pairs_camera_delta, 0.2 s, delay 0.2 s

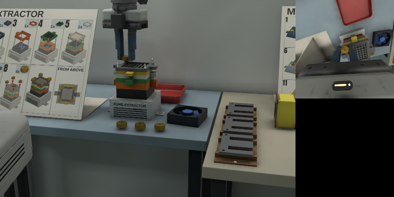R -58 -115 1032, 2 95 30, 89 12 -44, 23. Base. Camera 1141, -1 -96 -30

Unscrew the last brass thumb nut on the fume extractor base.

position x=+0 y=+1 z=-1 rotation rx=-0.2 ry=-11.5 rz=-3.5 grip=+15 | base forward=+0 left=+0 turn_left=+0.0
